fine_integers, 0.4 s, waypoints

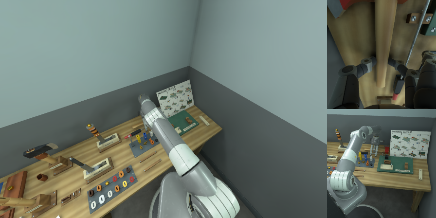R 660 423 24, -10 9 -99, -80 -60 3, 28, tips 0 -25 175, 30 112 167, 0 26 177, -30 112 167. Base. Camera 19 165 917, 68 7 -73, 10 -99 0
66040,42349,2440,-27711,13853,2095,2809,0,-2516,17504,3035,11161,16733,0,2623,17707,-3034,11164,16730,0,0,0

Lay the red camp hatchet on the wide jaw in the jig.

64382,44067,2270,-27810,13759,2215,1328,0,-470,16695,3034,9865,17476,0,-462,16505,-3034,9868,17473,5,0,-8
